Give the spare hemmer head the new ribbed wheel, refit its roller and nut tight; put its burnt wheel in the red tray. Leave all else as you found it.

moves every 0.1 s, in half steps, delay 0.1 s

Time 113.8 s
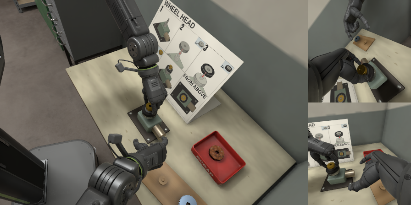C555 R507629307491571570599500513045t512499605i513579605m505536562r491534555l482533550e446595210 L507636341500600501450500586022t514484605i513437606m505463559r492466551l482466547e455554410

L492498503501456503500m500500502r500500502l501501502
L491500501501438503500e500508504
L494498499499412502500r500500502e497560542
L503496503497386497500
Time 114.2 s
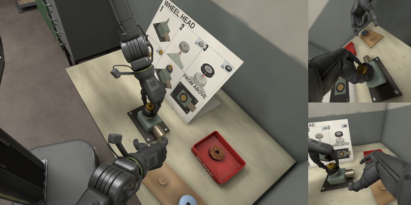C555 R506629307491571570599500513045t512499605i513579605m505536562r491534555l482533550e446595210 L506636341498600501430498571021t513484605i513437606m505463562r492466554l482468549e456543402

L507492505499368493500e515566496
L506494502501358494500e526558459
L501494498502354496500e534542425
L496498498501352498500t500495500i500506500e537508388
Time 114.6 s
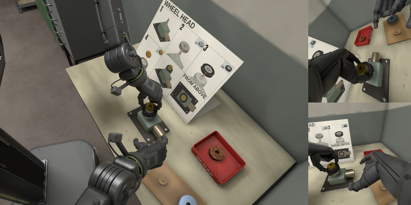C555 R507629308491571570599500513045t512499605i513579605m505536562r491534555l482533550e446595210 L506636341498600500401498511021t513484605i513437606m505463562r492466555l482468550e458555405

L496498500503350499500e533486366
L496498500503374497500t500495500e522474377
L496496500t500497499i500505498
L496496500503490499500t501490498i501512497m500500498r500500498l500499499
